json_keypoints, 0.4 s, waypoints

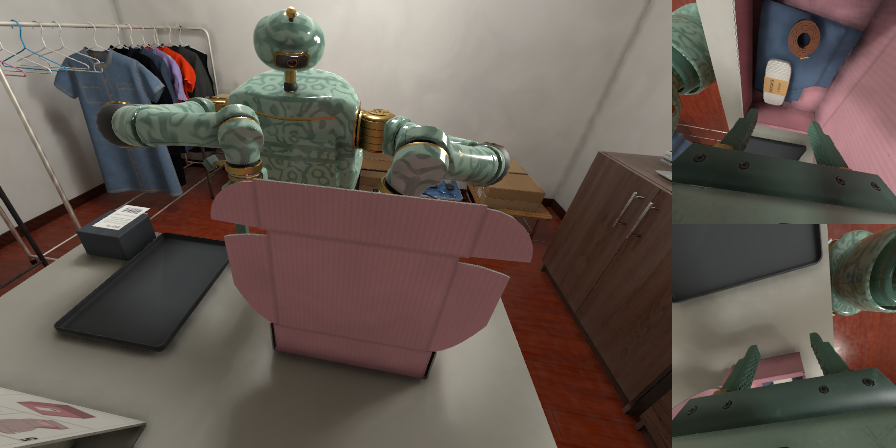R 483 12 897, 0 1 -100, -100 -1 0, 70. L 550 252 920, 0 -37 -93, 100 0 0, 70. Base. Camera 991 281 1266, -83 -14 -54, -19 98 4
{"right": {"points": [482.6, 10.9, 1016.9, 528.3, 11.8, 897.1, 438.1, 11.3, 896.7]}, "left": {"points": [549.7, 296.3, 1031.9, 594.9, 252.0, 920.5, 505.1, 251.6, 920.4]}, "base": [0.0, 0.0, 0.000]}

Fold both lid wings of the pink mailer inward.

{"right": {"points": [481.8, 10.0, 1016.4, 527.4, 10.7, 896.6, 437.3, 10.2, 896.2]}, "left": {"points": [549.1, 295.4, 1031.9, 594.3, 251.1, 920.6, 504.6, 250.7, 920.4]}, "base": [0.9, 17.0, 0.000]}
